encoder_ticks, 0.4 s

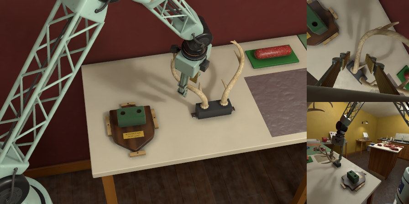R joints -13 37 107 23 31 -126, 782 242 128, 8 23 -97, 86 47 19, 68. Torso joints 144. Camera 188 -734 1312, 27 60 -75, 90 -43 -2
1902,2466,3260,2311,2402,613,68,144

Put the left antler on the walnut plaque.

1902,2466,3258,2308,2406,616,28,144
